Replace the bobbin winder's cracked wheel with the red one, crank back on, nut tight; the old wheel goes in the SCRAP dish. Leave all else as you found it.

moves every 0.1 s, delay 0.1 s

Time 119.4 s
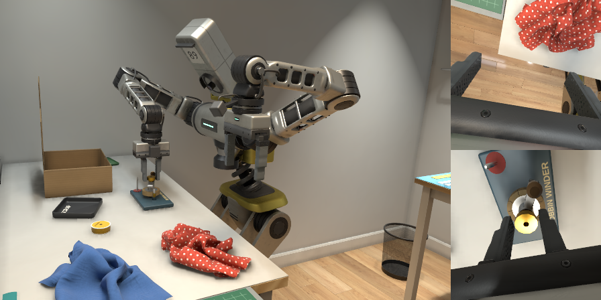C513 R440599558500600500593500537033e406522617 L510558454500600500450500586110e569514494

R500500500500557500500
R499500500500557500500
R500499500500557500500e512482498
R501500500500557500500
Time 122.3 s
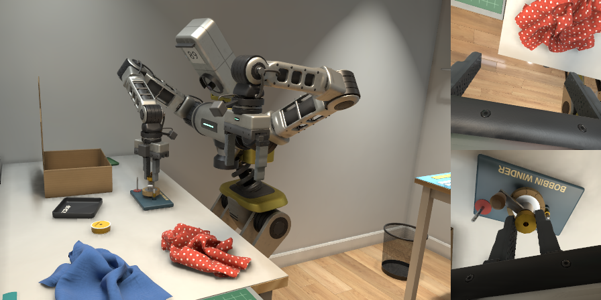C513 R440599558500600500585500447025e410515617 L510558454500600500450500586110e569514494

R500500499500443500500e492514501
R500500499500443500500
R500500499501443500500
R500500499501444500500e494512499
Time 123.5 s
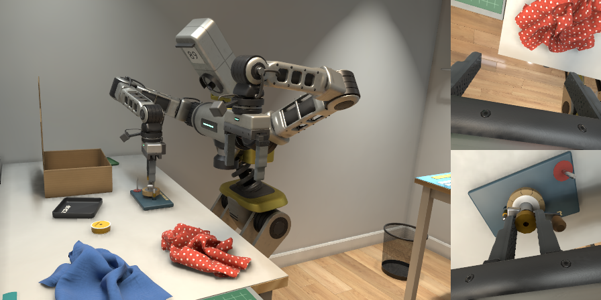C513 R440599558500600500464500593025e402532618 L510558454500600500450500586110e569514494

R501500500501443499500
R501500500500443500500e498508499
R501500500500444500500
R501500500501456500500
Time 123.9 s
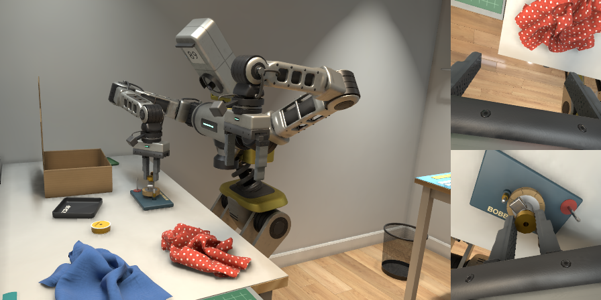C513 R440599558500600499403500526025e401535618 L510558454500600500450500586110e569514494

R500500500501478500500
hold
hold
R500500500500500500510
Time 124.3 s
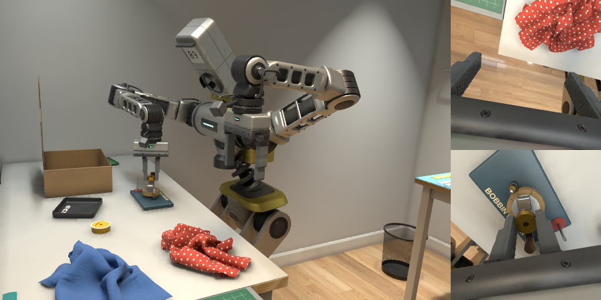C513 R440599558500600500401500486025e400537618 L510558454500600500450500586110e569514494

R500500500500500500508
hold
hold
R500500500500504500500
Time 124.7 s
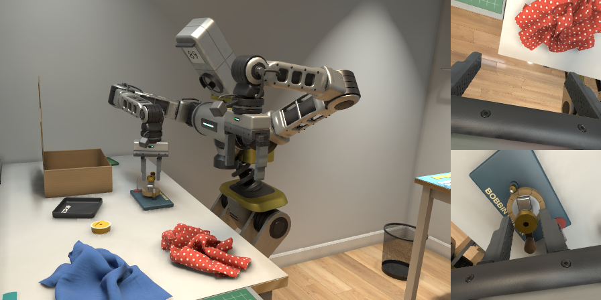C513 R440599558500600500401500486035e400537618 L510558454500600500450500586110e569514494

R500500500500524500500
R500500500500545500500e503491499
R500500500500555500500
R500500500500557500500
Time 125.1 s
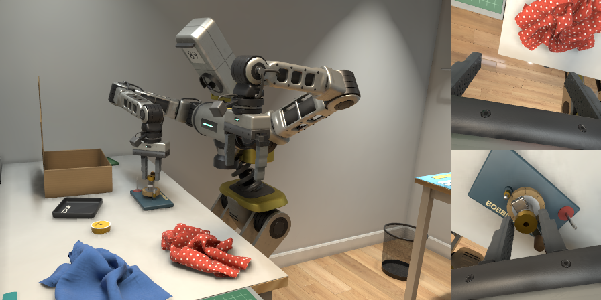C513 R440599558500600500405500530033e401536618 L510558454500600500450500586110e569514494

R500500500500557500500e503490500
R500500500500557500500
R500500500500557500500
R501500500500557500500e504489500
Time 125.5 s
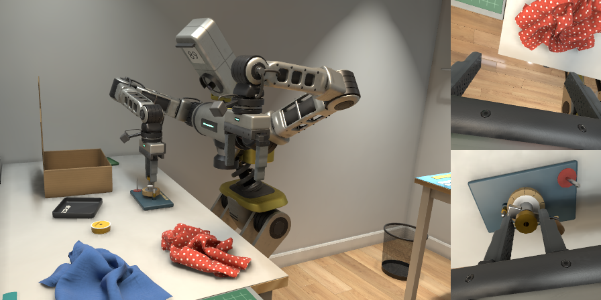C513 R440599558500600500459500591033e402532618 L510558454500600500450500586110e569514494

R500500500500557500500
R500500500500558500500
R500500500500558500500e505487500
R500500500499557500500
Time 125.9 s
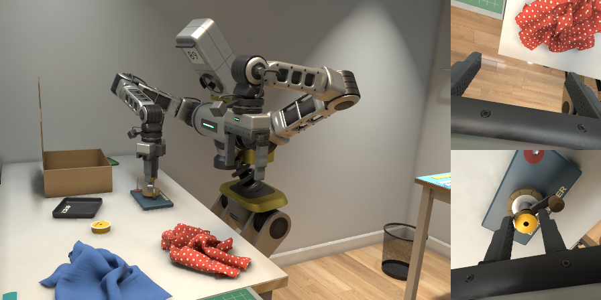C513 R440599558500600500541500591033e403527617 L510558454500600500450500586110e569514494

R500500500500557500500
R500500501500557500500
R500500500500557501500e508484498
R500500500500557501500
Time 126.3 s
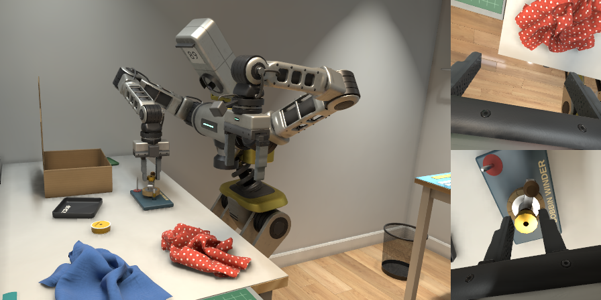C513 R440599558500600500592500540033e406522617 L510558454500600500450500586110e569514494

R500500500500558500500
R500500500500558500500e510484499
R500500500500557500500
R500499500500557500500
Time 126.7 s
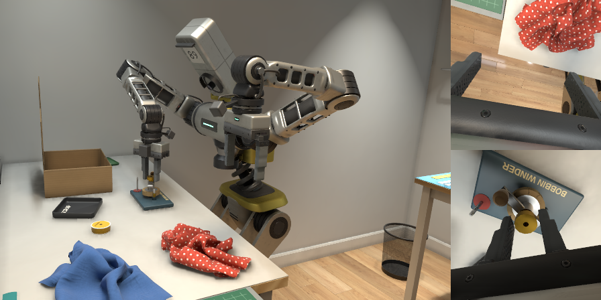C513 R440599558500600500586500448033e410515617 L510558454500600500450500586110e569514494

R500500500500557500500
R500500500500557500500e516482496
R500500500500557500500
R500499500500557501500
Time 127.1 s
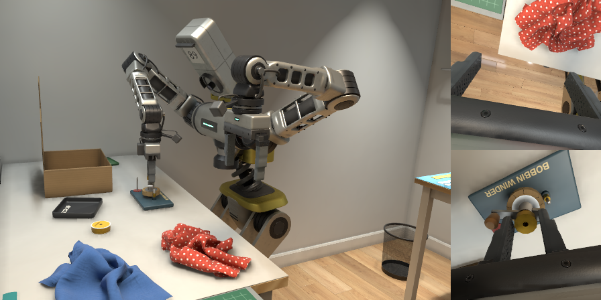C513 R440599558500600500518500402033e415508615 L510558454500600500450500586110e569514494

R500500500500557500500
R500500500500553500500
R500500500500534500500
R500500500500513500500
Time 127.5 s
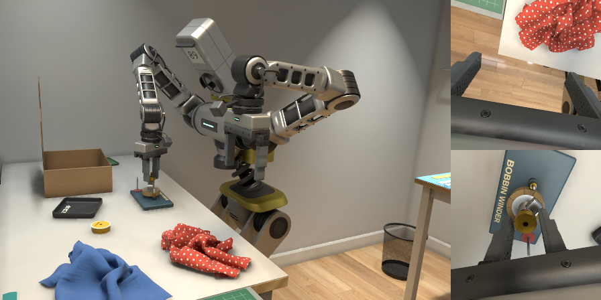C513 R440599558500600500444500417033e423501614 L510558454500600500450500586110e569514494

hold
R500500500
R500500500500499500467
hold
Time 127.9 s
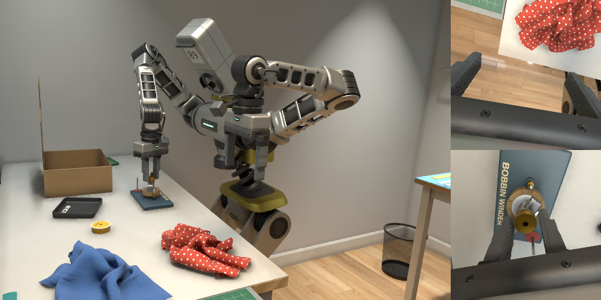C513 R440599558500600500440500420033e424500613 L510558454500600500450500586110e569514494

hold
hold
R500500500500496500500
R500500500500477500500
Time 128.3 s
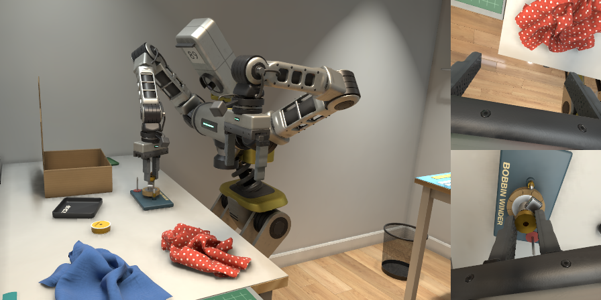C513 R440599558500600500440500420025e424500613 L510558454500600500450500586110e569514494

R500500500500456500500
R500500500500445500500
R500500500500443500500
R500500500500443500500
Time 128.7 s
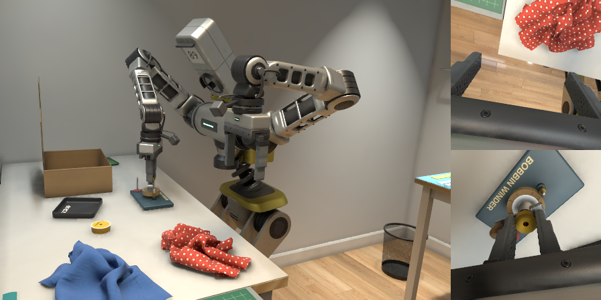C513 R440599558500600500500500400025e419505615 L510558454500600500450500586110e569514494

R500500500500443500500
R500500500500443500500e488515502
R500500500500442500500
R500500500500442500500
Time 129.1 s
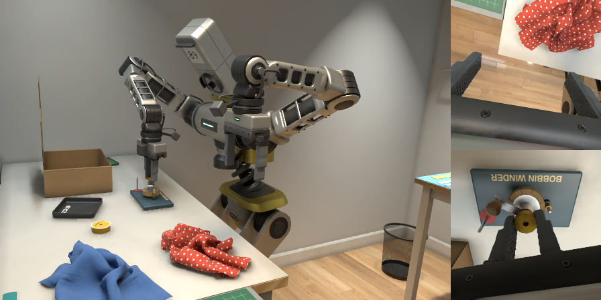C513 R440599558500600500575500434025e412512616 L510558454500600500450500586110e569514494

R500500500500443500500
R500500500500443500500e492514501
R500500500500443500500
R500500500500443500500
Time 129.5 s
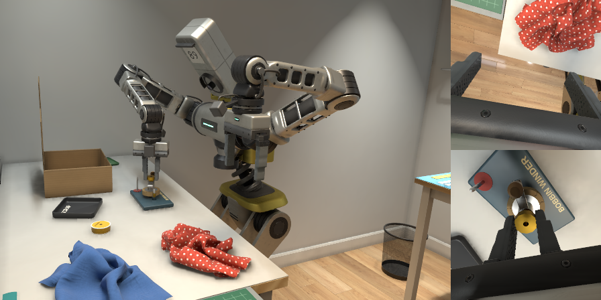C513 R440599558500600500599500512025e407519617 L510558454500600500450500586110e569514494

R500500500500443500500
R500500500500443500500e495511500
R500500500500443500500
R500500500500442500500
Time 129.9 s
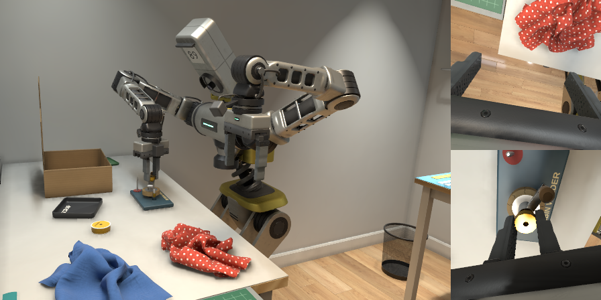C513 R440599558500600500557500582025e404525618 L510558454500600500450500586110e569514494

R500500500500442500500e497510499
R500500500500443500500
R500500500500443500500
R500500500500443500500
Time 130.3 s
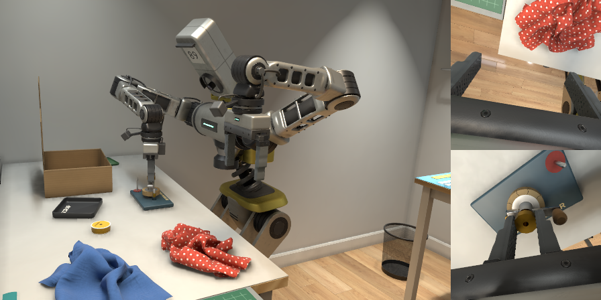C513 R440599558500600500476500597025e402530618 L510558454500600500450500586110e569514494

R500500500500443500500e498508499
R500500500500443500500
R500500500500442500500
R500500500500442500500
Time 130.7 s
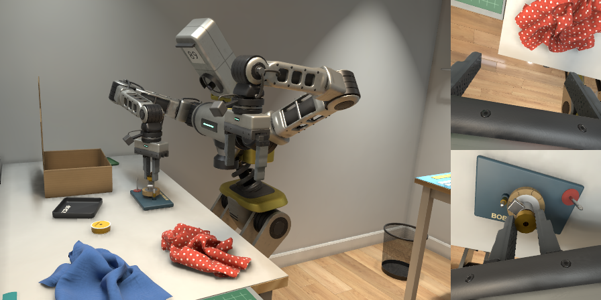C513 R440598558500600500412500547025e401534618 L510558454500600500450500586110e569514494

R500500500500447500500e500506497
R500500500500466500500
hold
hold
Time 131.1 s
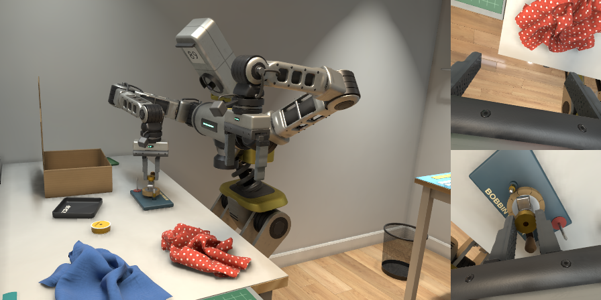C513 R440598558500600500401500487025e400537618 L510558454500600500450500586110e569514494

hold
R501499500500483500500
R501498500500468500500
R500499500500476500500
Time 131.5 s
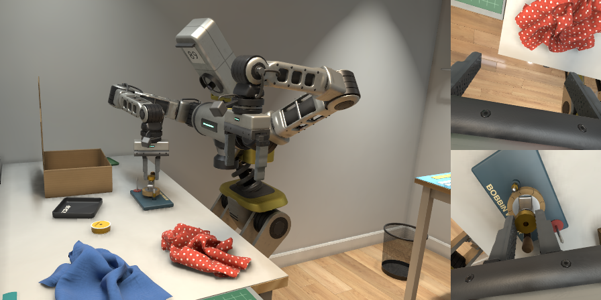C513 R440598558500600500404500471025e400538618 L510558454500600500450500586110e569514494

R500500499500491500500
hold
hold
R501490498500501500500
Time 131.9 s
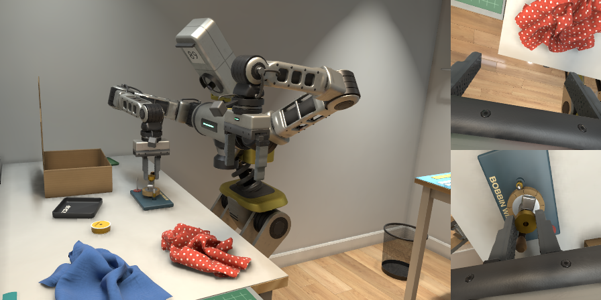C513 R440598558500600500410500457025e400539617 L510558454500600500450500586110e569514494

R504482494500502500500
R511487480500504500500
R518498466500506500500
R522507457500507500500e519498455
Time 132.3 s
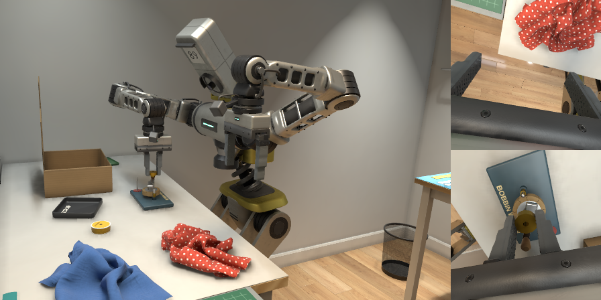C513 R443593552500600500408500461025e402536614 L510558454500600500450500586110e569514494

R522512456500508500500
R521520459499508500500
R519529464499507500500
R514536473499505500500
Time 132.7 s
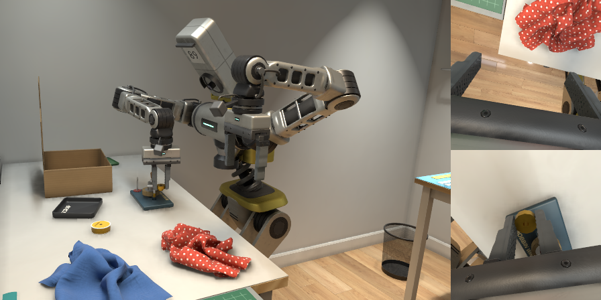C513 R453600534500600500404500471025e411538595 L510558454500600500450500586110e569514494

R508539483499503500500
R503533493
R501522498500500500515
R500511500
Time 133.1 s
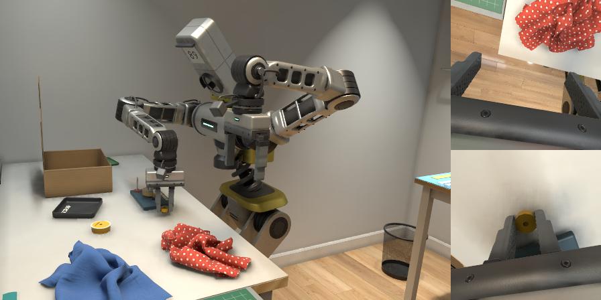C513 R456615528500600500403500475025e415546586 L510558454500600500450500586110e569514494

hold
hold
hold
hold
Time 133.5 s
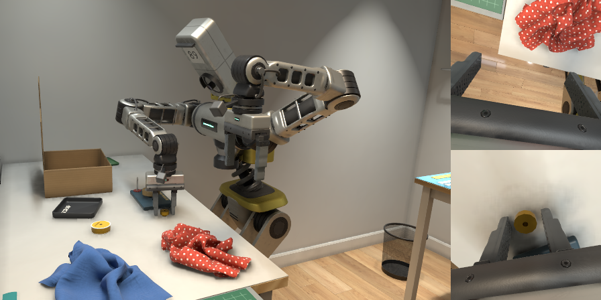C513 R456616528500600500403500475040e416547586 L510558454500600500450500586110e569514494

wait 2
R500489501
R499478503500501500500
R494471511500502500500
R488469523500504500500
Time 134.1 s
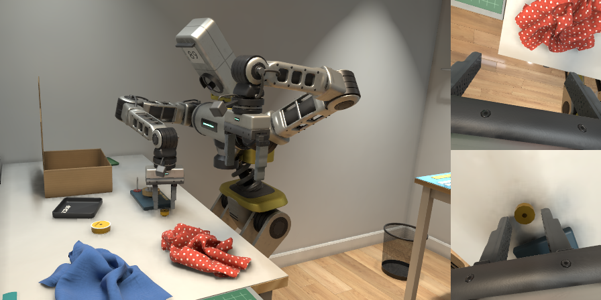C513 R456610529500600500403500475040e415545587 L510558454500600500450500586110e569514494

R481470535500506500500
R478474542500508500500e478481543
R477477545500509500500e480483547
R478478544501508500500e483486547
